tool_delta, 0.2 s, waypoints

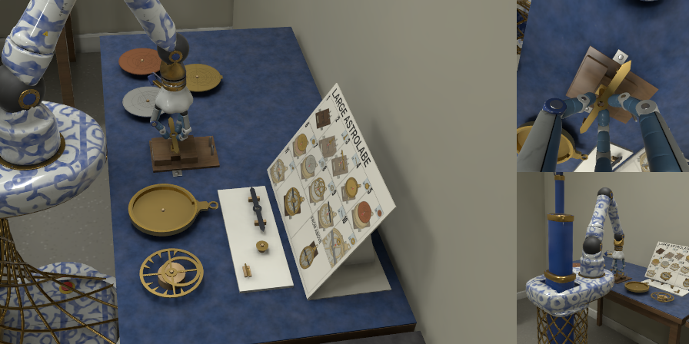R -138 1191 1453, 0 100 0, 98 0 21, 20, tips 0 -20 147, 14 9 146, -13 9 146. Base. Camera 1266, 4 67 74, 100 -6 0

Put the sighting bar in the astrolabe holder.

R499501505499500499486t500505498i498498499m502498499 B500500500
